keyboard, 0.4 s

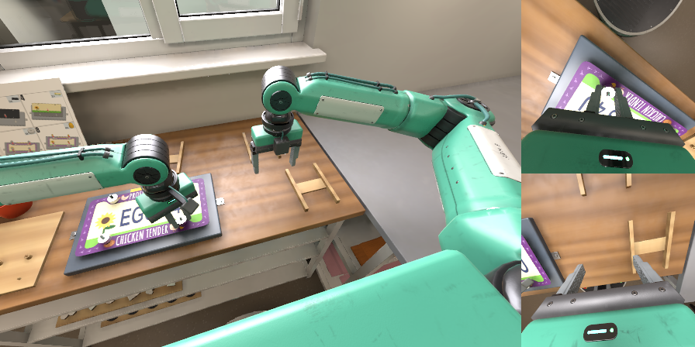R 38 406 395, 0 100 1, 96 0 27, 92. L -201 473 268, 0 100 0, -75 0 -66, 24. Base. Head -16 48. Camera 523, 0 75 67, 100 0 0

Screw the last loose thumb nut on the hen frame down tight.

L> s1 z11
